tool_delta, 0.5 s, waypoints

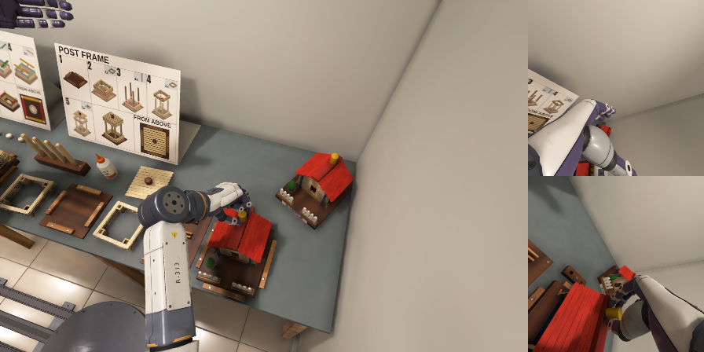R -41 628 301, 49 85 -16, 42 -8 90, 18, tips 14 28 125, 23 60 125, 6 64 125, -10 41 61, -21 40 55. L -366 224 475, 94 -1 -35, -33 -33 -88, 96, tips 15 12 123, 21 -106 124, 4 -106 125, -13 -107 122, -28 -104 102. Base. Camera 766, 2 83 55, 100 -3 0

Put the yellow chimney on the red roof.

R500500500500500500513t501495500i500510500m500506500r500500504l500500504 L500500500 B500500500
